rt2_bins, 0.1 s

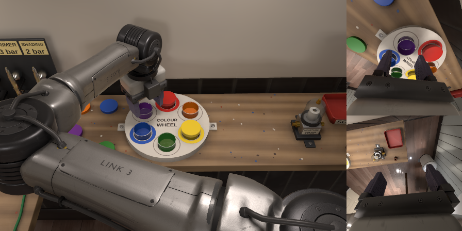R 459 -138 310, 0 0 -100, 0 -100 0, 94. L 483 432 68, -1 0 -100, 55 -83 0, 56. Base. Camera -66 379 637, 66 -2 -75, -4 -100 -1

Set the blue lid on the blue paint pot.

0 128 128 128 128 128 128 0 137 145 128 128 128 127 104 128 128 128
